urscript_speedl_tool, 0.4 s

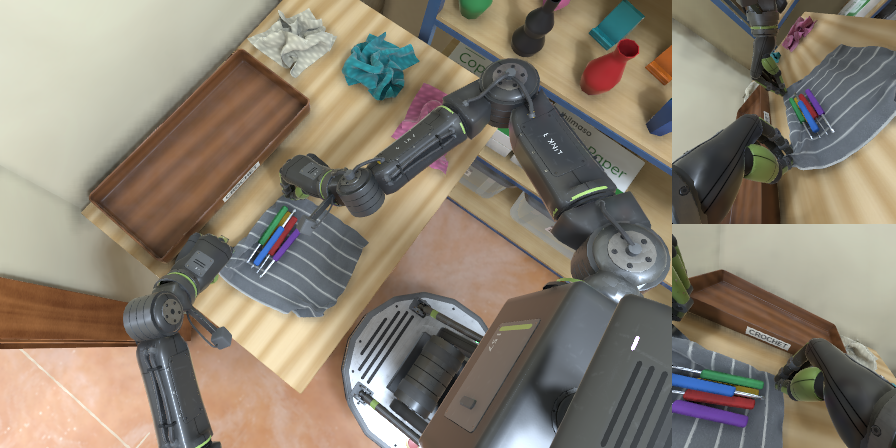R -83 889 295, -25 97 -6, -68 -14 72, 0, tips 14 43 125, 20 51 126, 4 49 126, -13 47 122, -28 49 110. L -216 869 152, -12 98 18, -53 8 -84, 0, tips 16 -42 123, 22 -55 125, 4 -54 125, -13 -50 122, -28 -52 110. Base. Camera 933, 1 97 25, 100 -1 0

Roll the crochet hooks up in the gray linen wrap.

speedl(in_tool([-0.004, 0.006, 0.020, 0.10, -0.02, 0.02]), a=5) # right
rq_move(255) # right
set_thumb([0.000, 0.000, 0.000]) # right
set_index([0.000, 0.000, 0.000]) # right
set_middle([0.000, 0.000, 0.000]) # right
set_ring([0.000, 0.000, 0.000]) # right
set_little([0.000, 0.000, 0.000]) # right
speedl(in_tool([-0.013, 0.004, 0.046, 0.01, -0.13, 0.01]), a=5) # left
rq_move(254) # left
set_thumb([0.000, 0.000, 0.000]) # left
set_index([0.000, 0.000, 0.000]) # left
set_middle([0.000, 0.000, 0.000]) # left
set_ring([0.000, 0.000, 0.000]) # left
set_little([0.000, 0.000, 0.000]) # left
set_base([0.000, 0.000, 0.000])
